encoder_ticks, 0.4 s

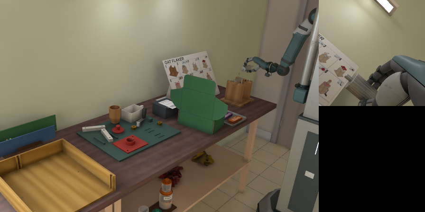R joints -89 34 131 -73 2, 54 584 1035, 0 78 -62, 3 62 78, 28, tips 15 23 125, 21 66 125, 4 67 125. Torso joints 666. Base. Camera -1819 -371 1613, 68 62 -40, 69 -72 5
1035,2438,3534,1215,2066,28,15,23,125,21,66,125,4,67,125,666,0,0,2048

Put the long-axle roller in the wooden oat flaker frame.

1032,2434,3535,1217,2065,13,18,49,117,20,51,120,4,61,123,667,-15,0,2046
